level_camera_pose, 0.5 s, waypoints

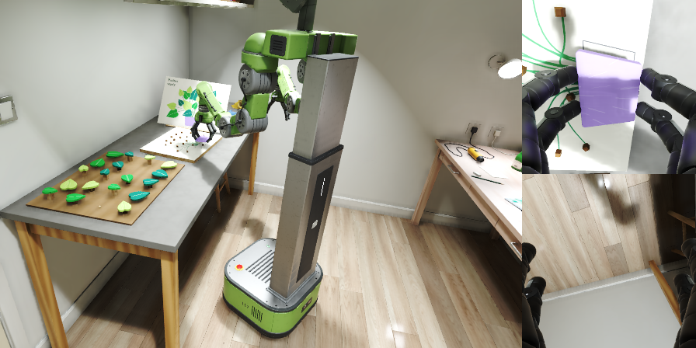R 153 579 1939, 0 100 0, -90 0 43, 126, tips 18 -74 147, 18 74 147, -18 74 147, -18 -74 147. L -244 650 1634, 0 100 0, 97 0 -26, 53, tips 18 34 146, 18 -35 147, -18 -34 147, -18 34 146. Base. Camera 714, 5 45 89, 100 -10 0
R538645735500600500410500543126t500500500i500500500m500500500r500500500 L439662659500600500597500474053t500500500i500500500m500500500r500500500 B500500500

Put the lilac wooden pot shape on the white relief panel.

L439664659500600500597500474038t500497499i500505499m500505499r500496499
